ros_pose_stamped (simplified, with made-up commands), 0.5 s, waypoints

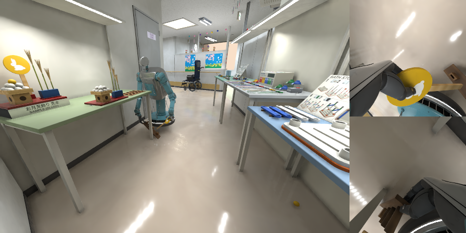R 356 -5 227, -27 84 -47, 11 -46 -88, 7, tips 14 33 124, 20 54 125, 5 55 125. L 213 390 340, -14 -86 -49, 53 -48 70, 3, tips 16 -35 124, 22 -54 126, 3 -53 126. Base. Camera 1389 1542 1036, -70 -62 -37, -66 75 -1
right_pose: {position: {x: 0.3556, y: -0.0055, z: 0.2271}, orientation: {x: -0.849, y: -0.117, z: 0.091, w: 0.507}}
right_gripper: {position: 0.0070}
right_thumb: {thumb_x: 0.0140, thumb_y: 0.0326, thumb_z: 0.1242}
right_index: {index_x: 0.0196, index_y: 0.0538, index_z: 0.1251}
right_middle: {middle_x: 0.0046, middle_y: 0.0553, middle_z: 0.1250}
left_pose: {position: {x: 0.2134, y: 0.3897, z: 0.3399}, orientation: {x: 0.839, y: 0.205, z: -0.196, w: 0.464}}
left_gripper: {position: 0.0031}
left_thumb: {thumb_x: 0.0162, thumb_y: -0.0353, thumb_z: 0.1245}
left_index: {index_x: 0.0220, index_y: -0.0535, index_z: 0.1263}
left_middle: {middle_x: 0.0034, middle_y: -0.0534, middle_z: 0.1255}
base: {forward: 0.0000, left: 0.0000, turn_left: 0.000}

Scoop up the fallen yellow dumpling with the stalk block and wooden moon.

right_pose: {position: {x: 0.3556, y: -0.0054, z: 0.2279}, orientation: {x: -0.847, y: -0.116, z: 0.093, w: 0.510}}
right_gripper: {position: 0.0000}
right_thumb: {thumb_x: 0.0208, thumb_y: 0.0655, thumb_z: 0.1092}
right_index: {index_x: 0.0197, index_y: 0.0346, index_z: 0.1161}
right_middle: {middle_x: 0.0045, middle_y: 0.0464, middle_z: 0.1214}
left_pose: {position: {x: 0.2042, y: 0.3968, z: 0.3482}, orientation: {x: 0.839, y: 0.205, z: -0.196, w: 0.464}}
left_gripper: {position: 0.0000}
left_thumb: {thumb_x: 0.0172, thumb_y: -0.0583, thumb_z: 0.1155}
left_index: {index_x: 0.0199, index_y: -0.0373, index_z: 0.1194}
left_middle: {middle_x: 0.0044, middle_y: -0.0460, middle_z: 0.1217}
